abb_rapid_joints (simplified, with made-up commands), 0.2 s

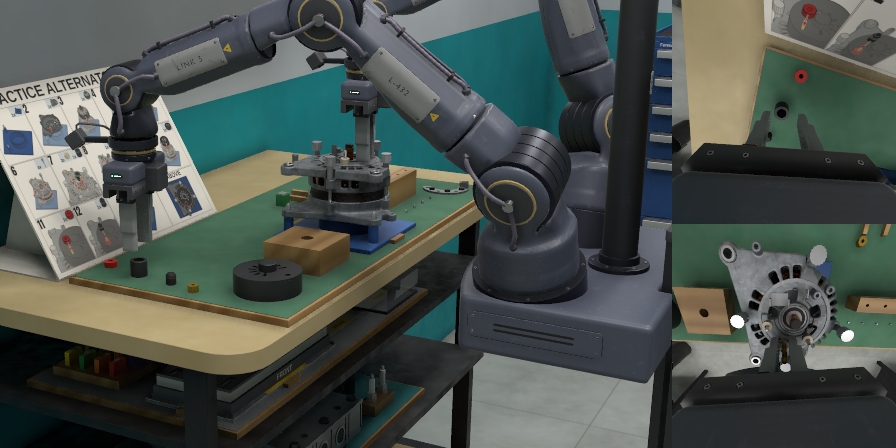R joints -48 31 -11 97 -11 66 35, 386 15 152, 0 0 -100, 14 -99 0, 13. L joints 3 46 -16 62 -9 68 1, 590 348 67, 0 0 -100, 20 -98 0, 38. Torso joints 498. Base. Camera -387 1596 547, 44 -85 -28, -89 -46 1
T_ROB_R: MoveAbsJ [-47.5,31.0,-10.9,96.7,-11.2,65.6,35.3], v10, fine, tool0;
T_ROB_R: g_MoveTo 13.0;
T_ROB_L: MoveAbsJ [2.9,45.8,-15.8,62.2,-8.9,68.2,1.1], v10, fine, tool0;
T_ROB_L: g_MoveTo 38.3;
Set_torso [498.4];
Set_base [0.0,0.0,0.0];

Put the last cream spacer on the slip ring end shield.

T_ROB_R: MoveAbsJ [-47.3,31.4,-11.0,97.2,-11.2,64.7,35.3], v30, fine, tool0;
T_ROB_R: g_MoveTo 0.0;
Set_base [0.0,0.1,0.0];
